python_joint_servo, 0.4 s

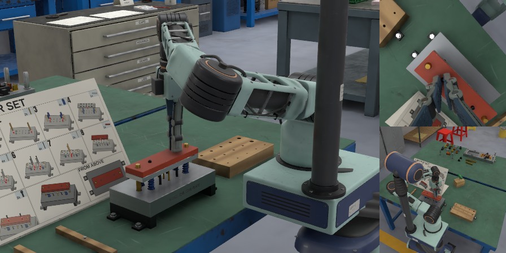R joints -93 77 -112 132 65 97 77, 318 134 964, 0 0 -100, -87 50 0, 7. Torso joints 319. Base. Camera -624 1220 1484, 60 -73 -32, -77 -63 -1
arm.servo_j([-1.619, 1.345, -1.955, 2.303, 1.143, 1.690, 1.338])
arm.gripper.move(0.007)
torso.move(0.319)
base.move(0.000, 0.000, 0.000)

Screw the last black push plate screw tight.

arm.servo_j([-1.675, 1.203, -1.898, 2.304, 1.081, 1.549, 0.632])
arm.gripper.move(0.017)
